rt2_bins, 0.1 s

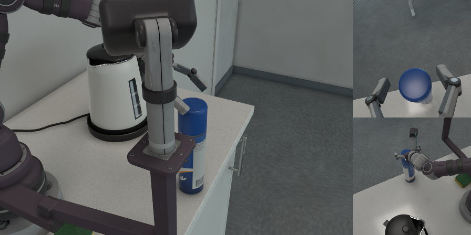R 219 -283 234, 0 -78 -63, -100 0 0, 73. Camera -233 -476 536, 73 37 -58, 44 -90 -1

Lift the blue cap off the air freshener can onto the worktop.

0 128 128 127 128 128 128 52
